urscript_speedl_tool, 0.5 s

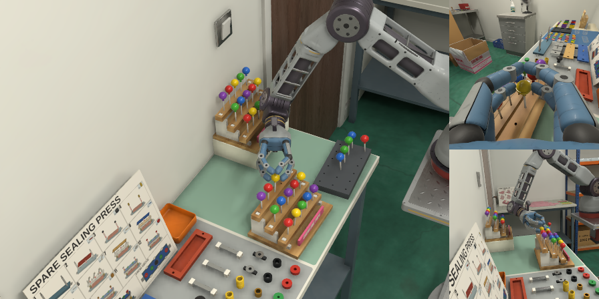R 64 1168 1155, -6 24 -97, -100 0 6, 0, tips 18 -6 146, 18 7 146, -18 18 147, -18 -20 146. Base. Camera 1350, -4 68 73, 100 7 0

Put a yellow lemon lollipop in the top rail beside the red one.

speedl(in_tool([-0.008, -0.001, 0.004, 0.00, 0.00, 0.00]), a=5)
rq_move(255)
set_thumb([0.000, 0.000, 0.000])
set_index([0.000, 0.000, 0.000])
set_middle([0.000, 0.000, 0.000])
set_ring([0.000, 0.000, 0.000])
set_base([0.000, 0.000, 0.000])
